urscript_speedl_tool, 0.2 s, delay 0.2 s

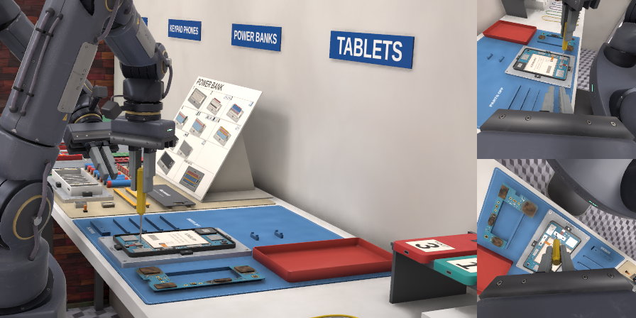R -163 314 1413, 0 100 0, -89 0 46, 15. L -250 328 1574, 44 63 -64, -83 1 -56, 9. Base. Camera 1301, 1 18 98, 100 -4 0

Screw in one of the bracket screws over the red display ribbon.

speedl(in_tool([0.001, 0.001, -0.001, -0.01, -0.01, -2.22]), a=5) # right
rq_move(255) # right
speedl(in_tool([0.001, -0.001, 0.001, 0.00, 0.00, 0.00]), a=5) # left
rq_move(233) # left
set_base([0.000, 0.000, 0.00])
